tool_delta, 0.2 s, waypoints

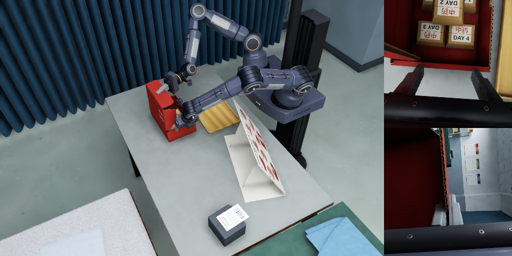R -234 1113 1335, -68 9 -72, -8 -100 -4, 2. L -112 1266 1240, -20 90 39, 89 1 45, 79. Base. Camera 2132, -4 72 69, 100 6 0

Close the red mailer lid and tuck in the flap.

R505507487530500510498 L495503508499498500501 B500500500
